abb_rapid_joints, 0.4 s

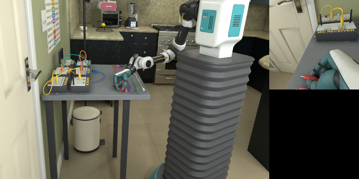R joints -23 30 113 34 -30 53, 399 -280 862, 36 64 -68, 88 -48 0, 0, tips 17 35 124, 17 56 125, 7 44 72, -10 40 63, -21 39 57. Torso joints 415. Base. Camera 1091 826 1338, -55 -76 -34, -82 57 6
MoveAbsJ [-23.3,30.1,113.4,33.6,-29.9,53.2], vmax, fine, tool0;
g_MoveTo 0.2;
Set_thumb [17.1,34.8,124.2];
Set_index [16.5,56.0,125.2];
Set_middle [6.6,44.1,71.7];
Set_ring [-9.6,39.8,63.2];
Set_little [-20.9,39.4,57.1];
Set_torso [415.4];
Set_base [0.0,0.0,0.0];

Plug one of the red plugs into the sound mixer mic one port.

MoveAbsJ [-23.4,30.2,113.8,33.2,-30.4,53.8], vmax, fine, tool0;
g_MoveTo 0.0;
Set_thumb [16.8,47.9,120.4];
Set_index [18.5,44.0,120.9];
Set_middle [6.6,44.1,67.2];
Set_ring [-9.6,39.8,59.0];
Set_little [-20.8,39.7,54.3];
